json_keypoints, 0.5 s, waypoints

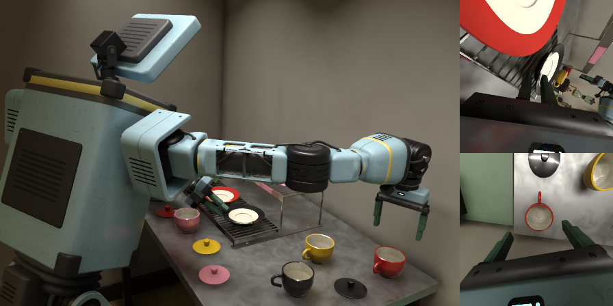R 383 -754 150, -1 -1 -100, 15 99 -1, 100. L 358 -220 55, 22 -80 -56, 14 -54 83, 18. Base. Camera -662 -858 666, 81 49 -32, 53 -85 3
{"right": {"points": [384.4, -753.2, 270.2, 374.2, -813.0, 150.6, 392.4, -694.8, 149.8]}, "left": {"points": [331.3, -123.9, 122.0, 360.3, -229.8, 70.2, 355.0, -209.3, 39.0]}, "base": [0.0, 0.0, 0.000]}

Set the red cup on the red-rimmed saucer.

{"right": {"points": [390.2, -746.5, 232.4, 380.1, -806.3, 112.8, 398.4, -688.1, 111.9]}, "left": {"points": [321.3, -88.2, 167.7, 352.1, -195.1, 113.7, 340.5, -158.6, 67.9]}, "base": [0.0, 0.2, 0.000]}
